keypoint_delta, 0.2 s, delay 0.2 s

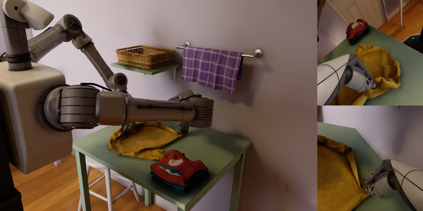R 121 636 1259, -7 99 -8, 19 9 98, 0, tips 18 46 134, 27 55 136, 5 54 137, -11 51 131. L -170 590 1209, -18 97 18, -69 -26 68, 0, tips 17 -42 136, 19 -58 136, 7 -56 136, -11 -52 132. Base. Camera 662, 0 36 93, 100 0 0

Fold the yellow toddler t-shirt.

R500500500t503527487i493481492m500488494r500500500 L524524477490494512490496513t505464483i502519492m499511494r500499500 B500500500
